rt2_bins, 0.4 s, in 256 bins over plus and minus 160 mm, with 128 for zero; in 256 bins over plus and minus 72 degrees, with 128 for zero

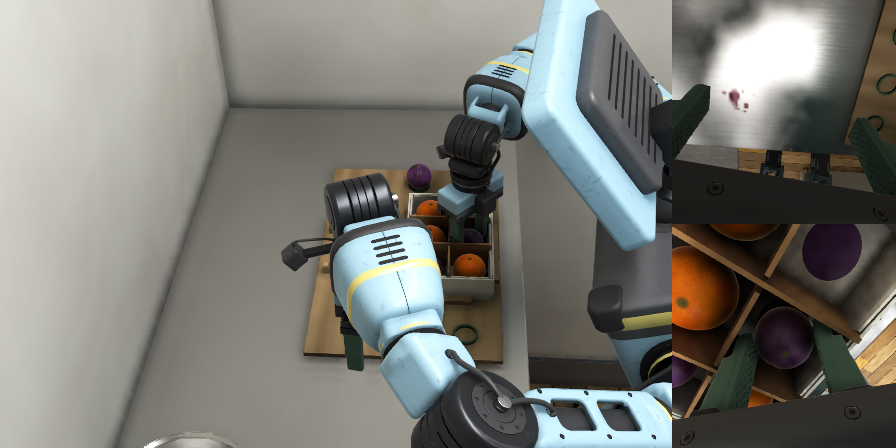R 384 -236 964, -1 0 -100, -60 -80 1, 45. L 467 174 1158, 0 0 -100, 0 -100 0, 110. Base. Camera 249 972 2074, 22 -71 -66, -97 -24 -6

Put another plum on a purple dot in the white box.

0 128 128 128 128 128 128 117 128 128 128 128 128 128 0 128 128 128
